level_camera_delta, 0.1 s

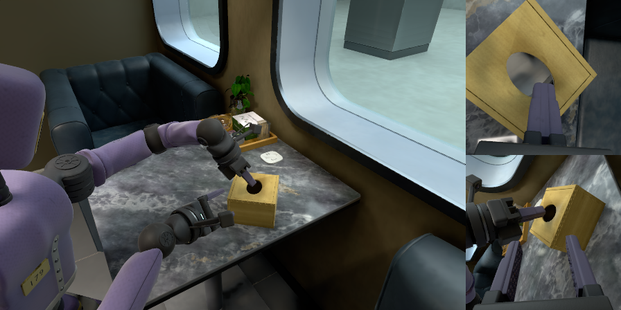R -30 454 512, 62 21 76, 38 76 -52, 44. L 35 491 642, 53 85 6, 44 -21 -87, 0. Camera 605, -1 54 84, 100 2 0

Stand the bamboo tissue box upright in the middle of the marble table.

R510509520500500500500 L503484514488508500540
